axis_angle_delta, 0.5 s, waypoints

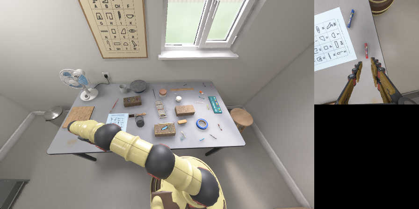R 371 710 75, 0 -1 -100, -97 25 0, 30. Base. Head -3 53. Camera 50 199 991, 60 -4 -80, -5 -100 1

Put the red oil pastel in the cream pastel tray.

position: -0.8 -3.2 -4.0; rotation: 0.59 0.01 0.80 1.3
base: 0.0 0.0 0.0
